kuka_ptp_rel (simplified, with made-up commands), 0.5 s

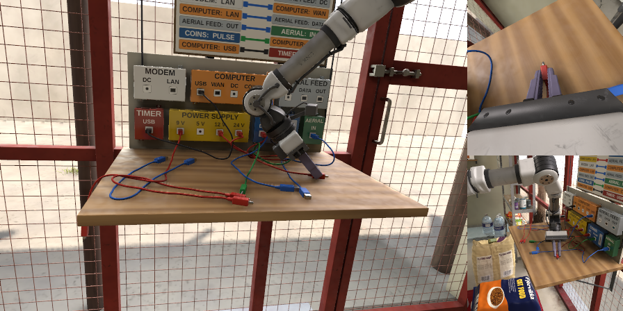R joints 57 105 -136 98 -84 87 172, 576 -286 19, -53 -45 -72, -65 76 0, 12. Torso joints 684. Base. Camera 254 361 231, 65 -71 -26, -72 -69 7

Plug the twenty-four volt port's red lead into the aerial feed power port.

PTP_REL {A1 13.71, A2 4.02, A3 17.96, A4 9.36, A5 -10.21, A6 4.21, A7 -17.25}
GRIP(0.0)
SET_torso({t1 1.0})
